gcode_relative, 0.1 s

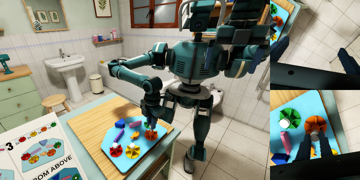R 462 -127 98, -1 -1 -100, 53 85 -1, 19. L 403 109 383, 0 0 -100, 0 100 0, 110. Base. Camera 885 11 527, -78 -40 -48, -43 90 -5

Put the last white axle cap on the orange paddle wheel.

T1 G91 G1 X0.8 Y-0.3 Z-1.3 A0.0 B0.0 C0.0 S0.0
